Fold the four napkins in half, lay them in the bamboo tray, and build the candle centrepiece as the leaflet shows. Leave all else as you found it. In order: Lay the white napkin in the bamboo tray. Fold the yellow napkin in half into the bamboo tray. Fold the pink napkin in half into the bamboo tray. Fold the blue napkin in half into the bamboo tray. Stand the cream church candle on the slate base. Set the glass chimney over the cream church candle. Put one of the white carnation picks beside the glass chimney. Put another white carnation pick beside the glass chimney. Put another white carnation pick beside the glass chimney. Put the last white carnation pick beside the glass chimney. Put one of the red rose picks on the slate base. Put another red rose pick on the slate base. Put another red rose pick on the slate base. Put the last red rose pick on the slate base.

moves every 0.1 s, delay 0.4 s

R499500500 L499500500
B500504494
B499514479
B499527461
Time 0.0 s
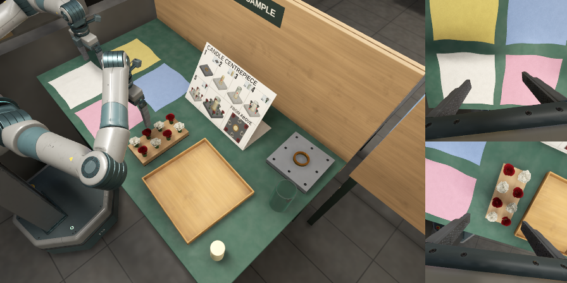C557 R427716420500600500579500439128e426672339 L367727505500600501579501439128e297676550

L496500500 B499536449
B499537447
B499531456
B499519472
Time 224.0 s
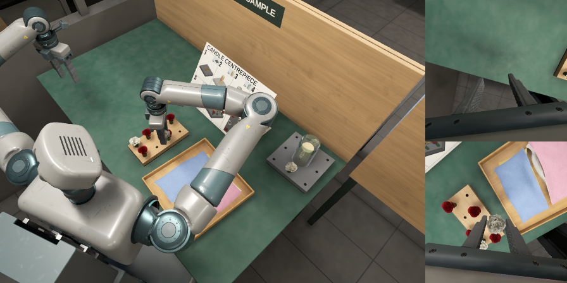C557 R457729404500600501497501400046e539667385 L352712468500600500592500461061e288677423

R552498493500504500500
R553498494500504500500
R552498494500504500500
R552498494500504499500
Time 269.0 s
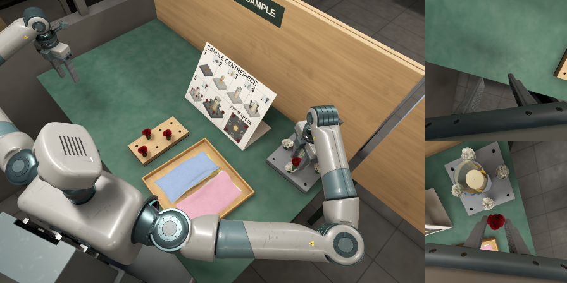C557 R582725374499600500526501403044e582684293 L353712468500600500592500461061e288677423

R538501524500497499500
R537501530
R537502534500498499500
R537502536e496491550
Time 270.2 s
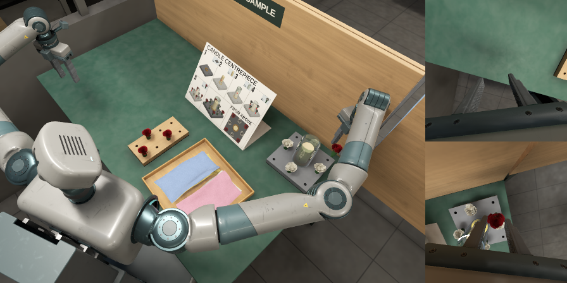C557 R625729393499600500534501406044e580682325 L353712468500600500592500461061e288677423

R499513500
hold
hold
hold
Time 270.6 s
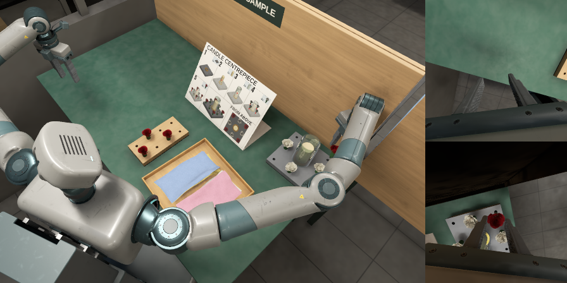C557 R627741397499600500534500406044e579686328 L353712468500600500592500461061e288677423

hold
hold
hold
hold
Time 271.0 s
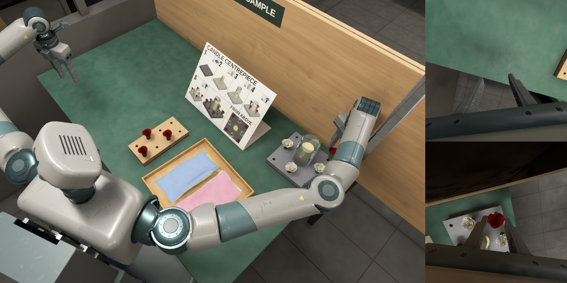C557 R627743397499600500534501406044e580687327 L353712468500600500592500461061e288677423

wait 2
R499501499
R499503499
R499505499
R499506499
R498506499
R498507499
R498507498500499499500
R499507498
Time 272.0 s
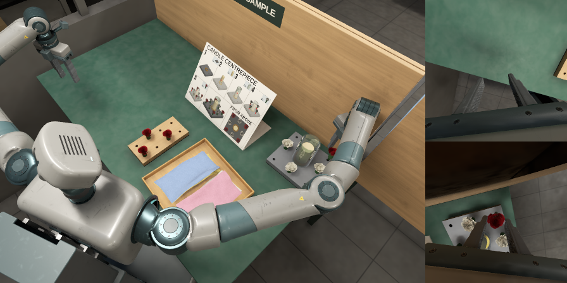C557 R627744397499600500534500406044e580688327 L353712468500600500592500461061e288677423

R499507498
R499508499
R499508499
R500508499
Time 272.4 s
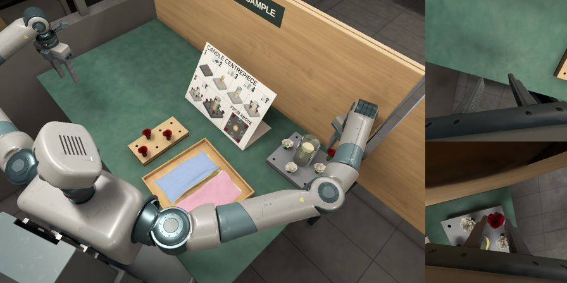C557 R626746397500600500534500406044e580689326 L353712468500600500592500461061e288677423

R500507499
R500507499
R500507499
R500500499
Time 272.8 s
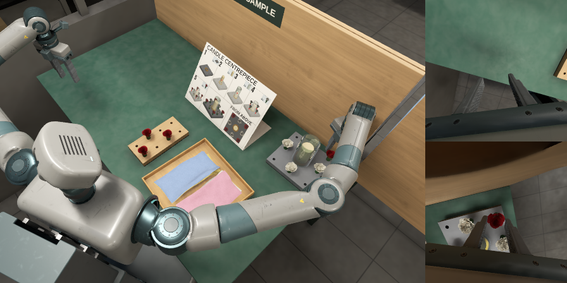C557 R626749397500600500535500406044e580690326 L353712468500600500592500461061e288677423

hold
hold
hold
hold
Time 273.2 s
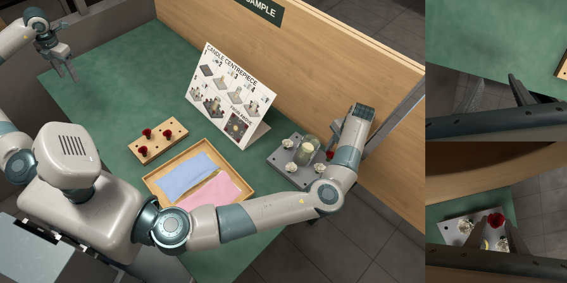C557 R626750397500600500535500406044e580690325 L352712468500600500592500461061e288677423

hold
R499500499500500500516
hold
hold
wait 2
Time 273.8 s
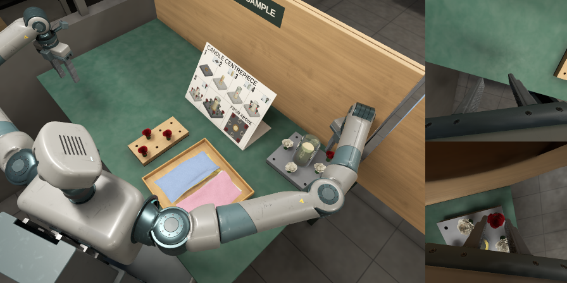C557 R626750397500600500535500406046e580690326 L353712468500600500592500461061e288677423

hold
hold
R500492500 Le501505501
R500483500
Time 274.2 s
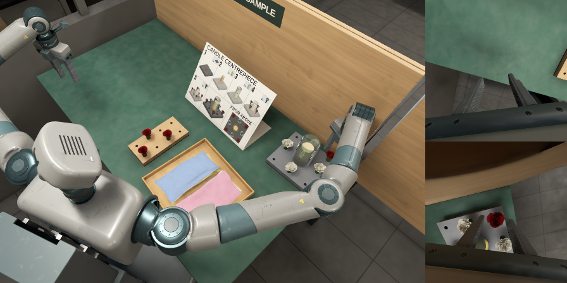C557 R626750396500600500535500406060e580690326 L353712468500600500592500461061e288677423

R500471500
R499463499
R499457499
R498454498
R494456494500501500500
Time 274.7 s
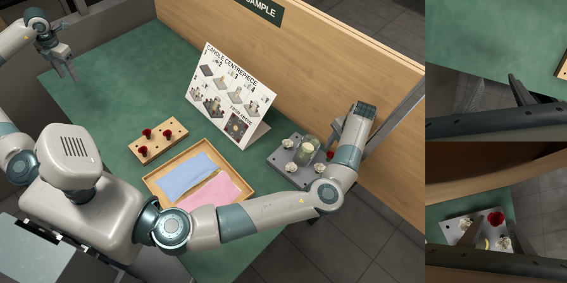C557 R626745397500600500535500406060e580689326 L353712468500600500592500461061e288678423

R488461488
R477472477499502500500
R466481468499502500500
R458491466499503500500
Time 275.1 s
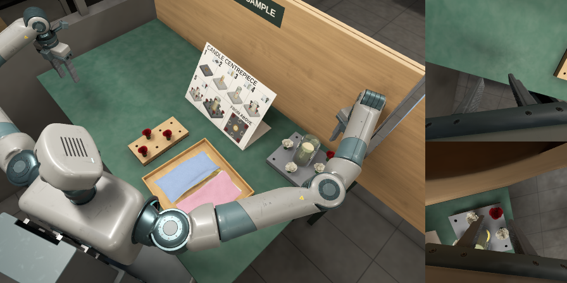C557 R626732397500600500535500406060e579684328 L353712468500600500592500461061e288678423

R453497468500503500500
R449500475500503501500
R445501479500503501500
R441502484500503502500
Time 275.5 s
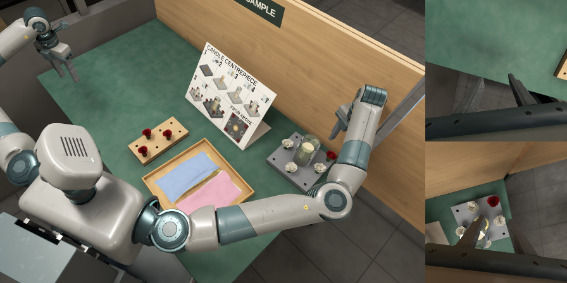C557 R616722388501600500532499405060e581682315 L353712468500600500592500461061e288678423

R440502487500503502500
R439502491500503502500
R441502494500503501500e500500492
R443503497500503501500e500498497
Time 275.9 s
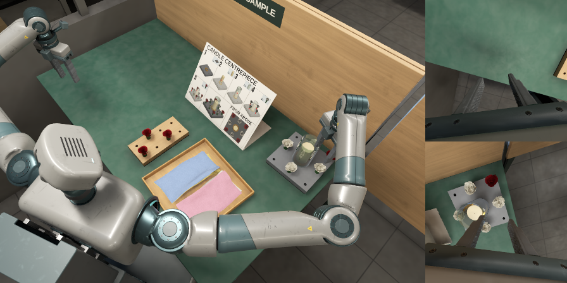C557 R601722381502600500529499404060e582684305 L353712468500600500592500461061e288678423

R446503500500504501500e500497504
R447503503500504502500e500498510
R448503507499504502500e500498517
R448504511499503501500e500497522
